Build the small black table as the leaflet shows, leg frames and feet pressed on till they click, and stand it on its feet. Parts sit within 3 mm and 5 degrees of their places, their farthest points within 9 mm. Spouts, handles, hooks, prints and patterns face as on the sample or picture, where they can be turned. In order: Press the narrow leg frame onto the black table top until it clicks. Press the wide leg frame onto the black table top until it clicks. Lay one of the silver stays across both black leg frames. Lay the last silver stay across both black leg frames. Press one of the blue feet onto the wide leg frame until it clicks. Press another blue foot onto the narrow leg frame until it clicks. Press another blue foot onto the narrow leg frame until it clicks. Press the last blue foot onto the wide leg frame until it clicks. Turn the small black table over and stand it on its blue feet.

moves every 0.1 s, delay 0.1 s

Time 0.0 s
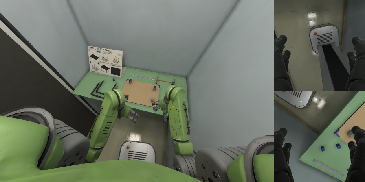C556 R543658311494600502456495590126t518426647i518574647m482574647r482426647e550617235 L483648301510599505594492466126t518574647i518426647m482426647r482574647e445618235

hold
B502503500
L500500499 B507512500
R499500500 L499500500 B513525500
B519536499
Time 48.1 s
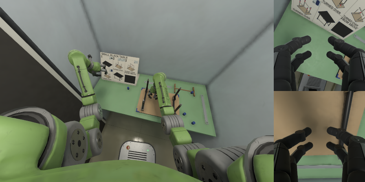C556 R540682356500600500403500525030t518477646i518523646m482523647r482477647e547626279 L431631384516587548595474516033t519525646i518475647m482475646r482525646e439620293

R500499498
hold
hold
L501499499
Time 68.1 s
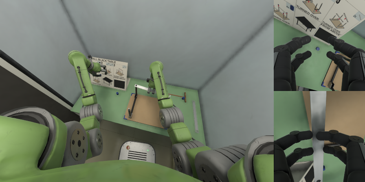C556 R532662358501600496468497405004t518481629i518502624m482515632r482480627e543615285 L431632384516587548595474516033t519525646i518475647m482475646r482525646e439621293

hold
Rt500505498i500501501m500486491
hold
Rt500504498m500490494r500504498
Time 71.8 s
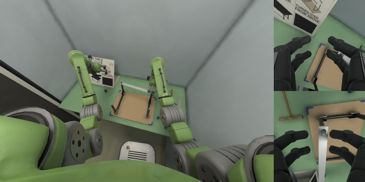C556 R533654358501600496468497405038t519473631i518526630m482527631r482473631e543610286 L431632384516587548595474516033t519525646i518475647m482475646r482525646e440621293

hold
hold
hold
R502495498500502500500t500497500i500504500m500503499r500497500
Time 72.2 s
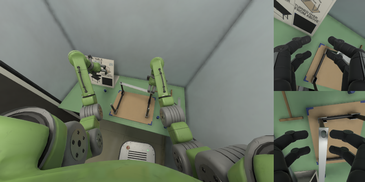C556 R532654358501600497468497405038t519473631i518526630m482527631r482473631e543610286 L431632384516587548595474516033t519525646i518475647m482475646r482525646e439621293

R507491496500505500500t500493503i500509504m500508503r500492504
R515488493501510500500m500507504e506489495 Le500501501
R522487490501514500500
R530492487500517500500
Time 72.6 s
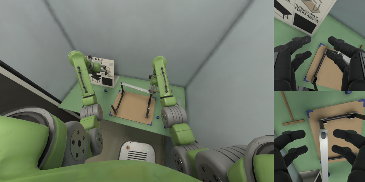C556 R536651356501600497458498409052t519466633i518534634m482534634r482466634e544609284 L431633384516587548595474516033t519525646i518475647m482475646r482525646e439622293

R536500485500519500500
R538508484500520500500
R538514485500520500500t500499501e514505484 Le500501501
R537519485500519500500
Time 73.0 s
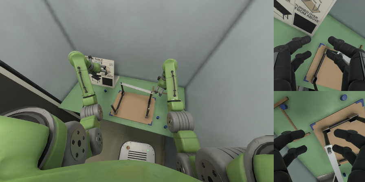C556 R551653351500600497434498425053t519466634i518535634m482535635r482465635e550609278 L431633384516587548595474516033t519525646i518475647m482475646r482525646e439622293

R536521485501519499500
R535523485501520499500
R534524486500520500500
R533525486500520500500
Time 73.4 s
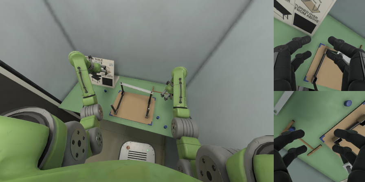C556 R566662345500600498415499447054t519465635i518535634m482535635r482465635e555613271 L431633384516587548595474516033t519525646i518475647m482475646r482525646e439622293

R533526487501520499500
R532527487501520499500
R532527487501519499500
R531528486501520499500
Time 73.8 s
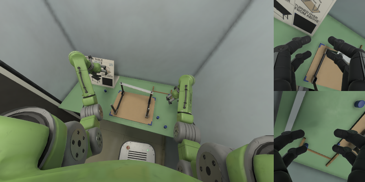C556 R580674339499600499403499474054t519465635i518535634m482535635r482465635e558618267 L431633384516587548595474516033t519525646i518475647m482475646r482525646e439622293

R530529487501520499500
R529530488501520500500
R527530489501519500500
R524529490501518499500
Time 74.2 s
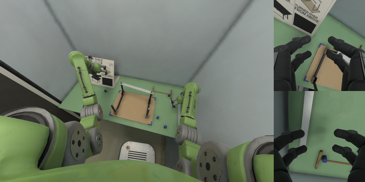C556 R592687334499600499400499503054t519465635i518535634m482535635r482465635e562623264 L431633384516587548595474516033t519525646i518475647m482475646r482525646e439622293

R520526491500516499500
R513519493500511499500
R507511496501507499500
R503505498
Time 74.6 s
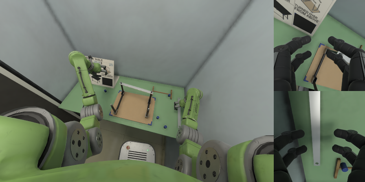C556 R600697331500600499403500524054t519465635i518535634m482535635r482465635e564626263 L431633384516587548595474516033t519525646i518475647m482475646r482525646e439622293

hold
R500499499
hold
Rt500502497i500497496m500497496r500503496
R498500499t500503499i500497500m500498500r500502500
R497500498t500505499i500493499m500493499r500507499
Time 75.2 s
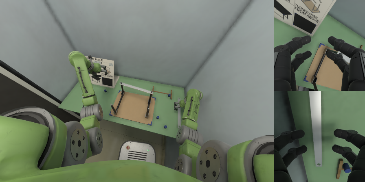C556 R600697331500600500403500525053t519466634i518534633m482534634r482466634e564626263 L431633384516587548595474516033t519525646i518475647m482475646r482525646e439622293

R497500497t500502498i500499500m500501500r500499500
R497500498t500501500i500495498m500495498r500505498
R498500499t500504499i500492496m500492496r500508496
Rt500499500i500501498m500501498r500499498
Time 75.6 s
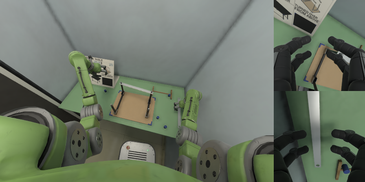C556 R599698331500600500403500525045t519469632i518530632m482531633r482469633e564627262 L431633384516587548595474516033t519525646i518475647m482475646r482525646e439622293

Rt500499498m500503499r500497499
hold
hold
R502499498500500501500
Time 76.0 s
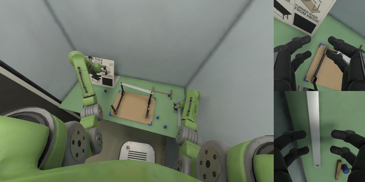C556 R599698331500600500403500525045t519469631i518530630m482530631r482470630e564627262 L431633384516587548595474516033t519525646i518475647m482475646r482525646e439622293

R504499497
R505499498
R505500498
hold
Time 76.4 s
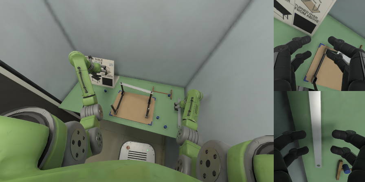C556 R600698330499600500403499525046t519469631i518531630m482530631r482470630e564626263 L431633384516587548595474516033t519525646i518475647m482475646r482525646e439622293

hold
R500499499
hold
R500500499
R499504499
R498509499
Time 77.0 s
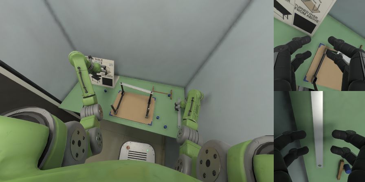C556 R601698330499600500403499525046t519469631i518531630m482530631r482470630e565626263 L431633384516587548595474516033t519525646i518475647m482475646r482525646e439622293

R498515499500500499500
R498519500
R499518500
R500515499
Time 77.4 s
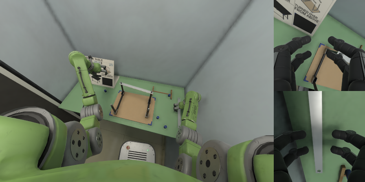C556 R600704330500600500403500525046t519469631i518531630m482530631r482470630e564628263 L431633384516587548595474516033t519525646i518475647m482475646r482525646e439622293

R500510498
R500505499
hold
hold
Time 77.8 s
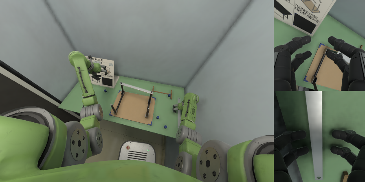C556 R600709330500600500403500525046t519469631i518531630m482530631r482470630e565629264 L431633384516587548595474516033t519525646i518475647m482475646r482525646e439622293

hold
R500501499t500503500i500496500m500495500r500505500
R500502499
Rt500505500i500495500m500495500r500505500
R500500499t500505500i500496500m500495500r500505500
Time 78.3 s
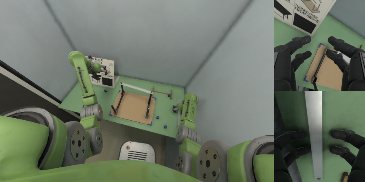C556 R600709330500600500403500525043t519470631i518529630m482528631r482472630e565629264 L431633384516587548595474516033t519525646i518475647m482475646r482525646e439622293

R500500499i500496500m500495500r500505500
R500501499t500503500i500496500m500495500r500505500
Rt500502500i500496501m500495500r500505500
Rt500503500i500496500m500495500r500505500
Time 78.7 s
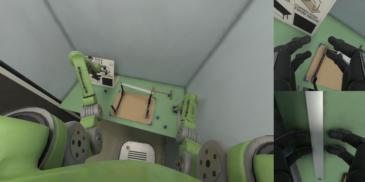C556 R600710330500600500403500525031t519476631i518523630m482522630r482478630e565629264 L431633384516587548595474516033t519525646i518475647m482475646r482525646e439622293

Rt500503500i500495500m500495500r500505500
Rt500504500i500495500m500495500r500502500
Rt500504500i500495500m500501500r500499500
Rt500504500i500495500m500501499
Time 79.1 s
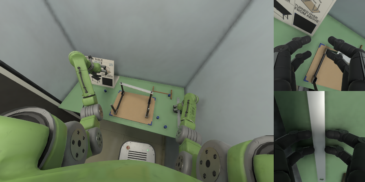C556 R600710330500600500403500525023t519480631i518518630m482518631r482482631e565629264 L431633384516587548595474516033t519525646i518475647m482475646r482525646e439622293

Rt500500499i500498499m500497498r500503499
Rt500502498i500495497m500492497r500507497
hold
Rm500494498r500506498
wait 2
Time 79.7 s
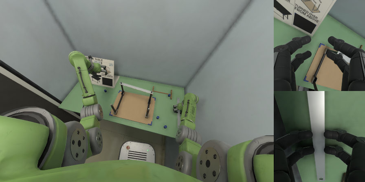C556 R600710330500600500403500525019t519481630i518516630m482517630r482482630e565629264 L431633385516587548595474516033t519525646i518475647m482475646r482525646e439622294

R500498499 L499505500500500501500t500503500i500497499m500498500r500503500
R500494499 L496512501500500502500
R499486501500499500500t500503499 L492524503500499503500i500498500
R498478505500498500500i500495498m500494498r500508497 L488534504501498505500
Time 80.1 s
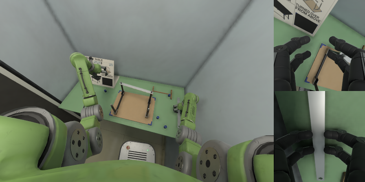C556 R600708330500600500403500525019t519481630i518516630m482516630r482482631e565629264 L430636385514587548596476516038t519527647i518473646m482473646r482527646e439623293

R496471511500494500500t500504498i500494497m500493497r500509496 L484544506501498506500
R492465519500490500500i500493497m500492496r500509495 L482550507500498507500
R486461525500487500500t500505497i500492496m500491495r500510494 L482553507500498508500
R480459528500484500500i500491496m500490495r500511494 L483554508501498508500
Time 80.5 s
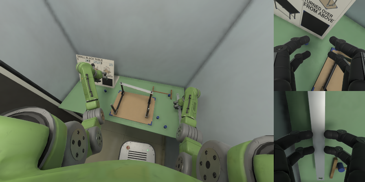C556 R597695337501600500401500514019t519481630i518516630m482516630r482482631e564626266 L423656389505588547597484519039t519527646i518473647m482473647r482527646e440629290

R473460526499482501500t500506497i500490495m500489494r500512493 L483554507501498508500
R467460523499482501500i500489495m500488494r500513493 L484553506501498508500
R462462518500482500500i500489494 L487548505501499507500
R459464514500482500500t500507496m500487493r500514492 L490541503501499506500
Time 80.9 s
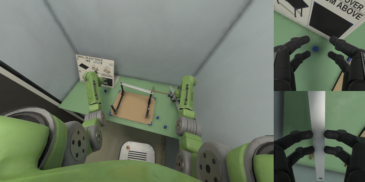C556 R585679347500600500401500488019t519481630i518516630m482516630r482482631e563619273 L415679392495588548598494521039t519527646i518473647m482473647r482527646e440633288

R456467511500482501500 L494529501501499505500
R454468509500482501500 L497518500
R452471505500482501500 L499508500501499502500
R451472502500482501500
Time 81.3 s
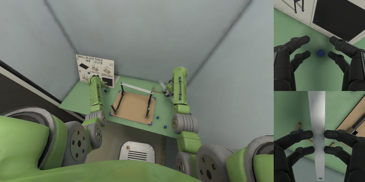C556 R566665353501600500407501462019t519481630i518516630m482516630r482482631e557613276 L413690393489587548598499522039t519527646i518473647m482473647r482528646e441634288

R450474499499482501500
R449476497499483500500
R448479494500483500500
R447480491500482501500e482495501
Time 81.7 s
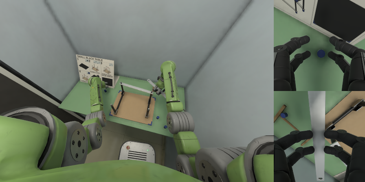C556 R545654353501600500420501440019t519481630i518516630m482516630r482482631e549608277 L413691393488587548597500523039t519527646i518473647m482473647r482528646e441634288

R448483488499482501500e482495500
R447485486500482501500e482493498 Le500499502
R448489483500482501500
R449493479499482501500
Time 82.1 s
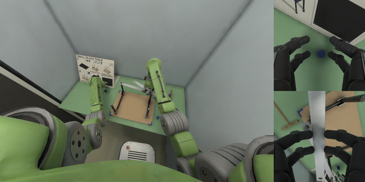C556 R522647348501600500439501420019t519481630i518516630m482516630r482482631e541605276 L413691393488587548597500523039t519527646i518473647m482473647r482528646e441634288

R451496475499483501500
R452499472500482501500
R456505467500482501500t500506497
R462510464500483501500
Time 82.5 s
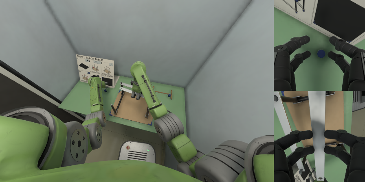C556 R501646337501600500463500407019t519481630i518516630m482516630r482482631e534604271 L413691393488587548597500523039t519527646i518473647m482473647r482528646e442634288

R470514464500484501500
R477515468499486500500
R486513476499490500500
R493508485500494501500
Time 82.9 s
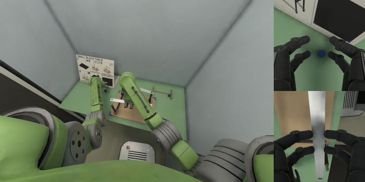C556 R488652324501600500484500401019t519481630i518516630m482516630r482482631e532609264 L413690393488587548597500523039t519527646i518473647m482473647r482528646e442634288

R498504493
L501499499
hold
hold
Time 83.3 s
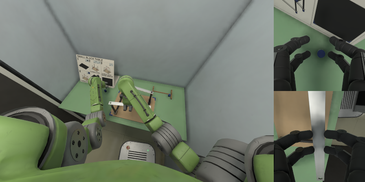C556 R487654321500600500487500401019t519481630i518516630m482516630r482482631e532611261 L413691393488587548597500523039t519527646i518473647m482473647r482528646e441634288

R501499498
hold
hold
R501499499 L500499500
hold
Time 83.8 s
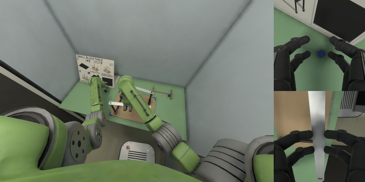C556 R487654321500600500487500401019t519481630i518516630m482516630r482482631e532611261 L413691393488587548597500523039t519527646i518473647m482473647r482528646e442634288

hold
hold
R501502498
R501504497501500500500
R502507497
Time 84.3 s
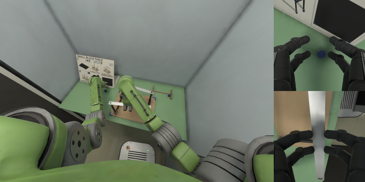C556 R487655321500600500487500401019t519481630i518516630m482516630r482482631e532611261 L413691393488587548597500523039t519527646i518473647m482473647r482528646e441634289

R502509497502500500500
R501509498
R501509499
R501509499500500500500
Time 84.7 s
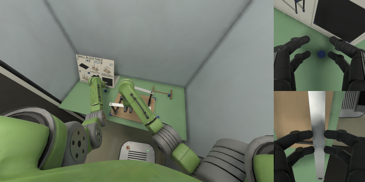C556 R487658321500600502487502401019t519481630i518516630m482516630r482482631e533614260 L413691394488587548597500523039t519527646i518473647m482473647r482528646e441634289

R501511499
R501509499
R501506499
R501503499
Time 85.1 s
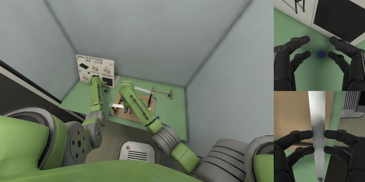C556 R487663321500600501487502401019t519481630i518516630m482516630r482482631e533616260 L413691393488587548597500523039t519527646i518473647m482473647r482528646e441634289

hold
Rt500506498i500489495m500487492r500515491
hold
L501499499t500497500i500503500m500503500r500498500
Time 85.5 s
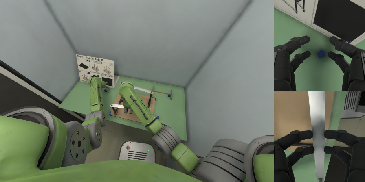C556 R487664321500600502487502401019t519481630i518516630m482516630r482482631e533616260 L413691394488587548597500523039t519527646i518473647m482473647r482528646e441634289

L502503498t500496499i500506498m500506499r500495499
L503509498t500486496i500520493m500520494r500480494
L504516497t500499500i500501500m500501500r500499500
L503519498501501500500t500492498i500512497m500512497r500488497
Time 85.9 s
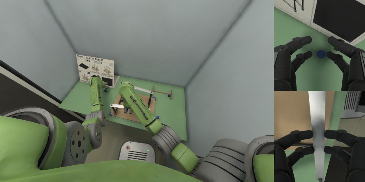C556 R487664321500600502487502401019t519482631i518516630m482516630r482482631e533616260 L414693393489587548597500523025t519522645i518480645m482480645r482521645e442635288

L502519498t500506502i500491503m500491503r500508503
L501515498i500493502
L501513497m500490503r500510504
L501514496m500495501r500511504
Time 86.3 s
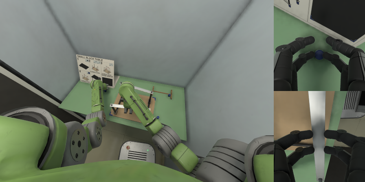C556 R487664321500600502487502401019t519482631i518516631m482516630r482482631e533616260 L414699394489586550598500522026t519522646i518480645m482480646r482516643e441635289

Lm500499500r500508504
L499505500500500500500r500501501
Lr500498500
Lr500496499
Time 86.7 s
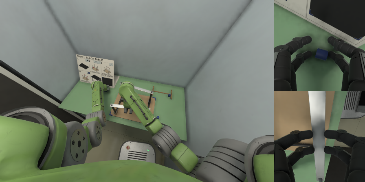C556 R487664321501600501487501401019t519482631i518516631m482516630r482482631e533616259 L414703393490587549598499522031t519524646i518476646m482476647r482528648e442635289

hold
R501499498
Lm500509501r500490500
Lm500516494r500484494
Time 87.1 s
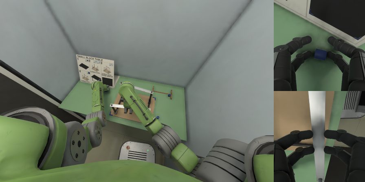C556 R487664321500600502487502401019t519482631i518516631m482516630r482482631e533616260 L414702393490587549598499522032t519524646i518476646m482476647r482524647e441635289

Lm500516494r500484494
Lm500516493r500484493
Lm500516493r500484493
hold
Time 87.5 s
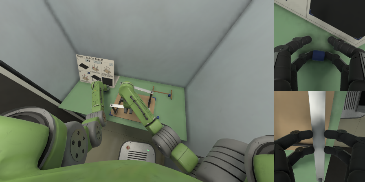C556 R487664321500600502487502401019t519482631i518516631m482516630r482482631e533616259 L414703393490587549598499522032t519524646i518476646m482483645r482517645e442635289

hold
hold
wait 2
Rt500504498i500492496m500491495r500510494 L500493499
Rt500501500i500498499m500498499r500503499 L501485499
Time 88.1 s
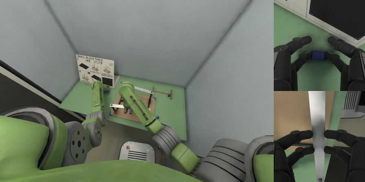C556 R487664321500600502487502401019t519482631i518516631m482516630r482482631e533616259 L414702393490587549598499522032t519524646i518476646m482483645r482517645e442635289

Rt500499500i500501500m500501500r500499500 L503472498500501500500
Rt500498500i500502500m500502500r500498500 L507461497500503500500
Rt500497500i500503500m500503500r500497500 L513453495500504500500
Rt500495500i500507500m500506500r500494500 L520449493500506500500
